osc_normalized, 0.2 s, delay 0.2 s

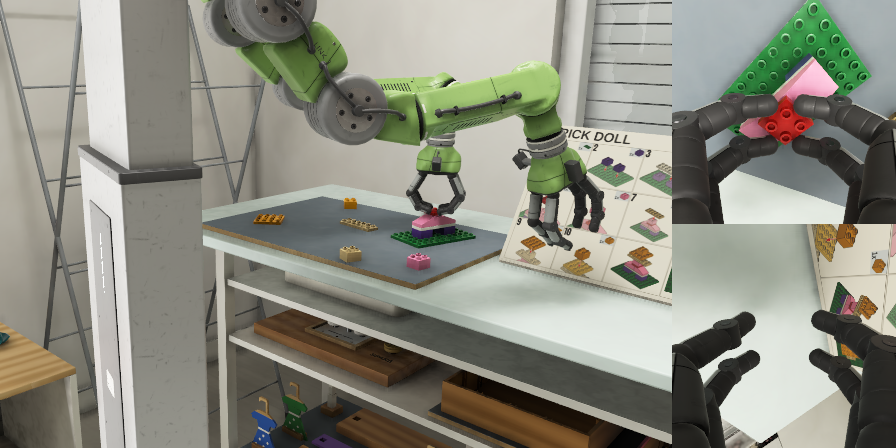R 523 -277 122, 40 -7 -92, 92 -4 40, 44, tips 18 -30 147, 18 30 146, -18 30 146, -18 -30 146. L 544 109 67, -1 2 -100, -72 69 2, 10, tips 19 14 130, 18 -12 131, -18 -12 131, -18 15 132. Base. Camera -381 -1041 416, 49 83 -25, 86 -50 2

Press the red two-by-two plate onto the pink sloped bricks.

[0.000, 0.000, 0.000, 0.000, 0.000, 0.000, 0.30, 0.000, 0.000, 0.000, 0.000, 0.000, 0.000, 0.000, 0.000, 0.000, 0.000, 0.000, 0.000, -0.009, 0.001, -0.003, 0.000, 0.000, 0.000, 1.00, 0.000, 0.000, 0.000, 0.000, 0.000, 0.000, 0.000, 0.000, 0.000, 0.000, 0.000, 0.000, 0.000, 0.000, 0.000]
